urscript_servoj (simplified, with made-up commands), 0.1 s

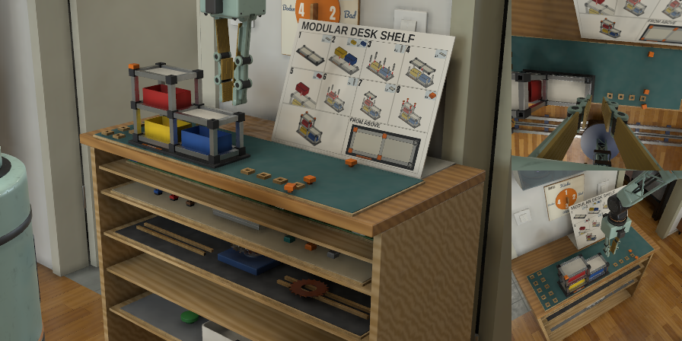R joints -8 35 112 1 34 10, 728 106 174, 0 1 -100, -5 -100 -1, 28. Torso joints 162. Camera -450 -1080 558, 69 65 -32, 69 -73 -1
servoj([-0.1437, 0.6070, 1.9463, 0.0255, 0.5902, 0.1719])
rq_move(215)
set_torso([0.162])

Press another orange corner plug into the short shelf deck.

servoj([-0.0842, 0.6342, 1.9599, -0.0039, 0.5455, 0.1520])
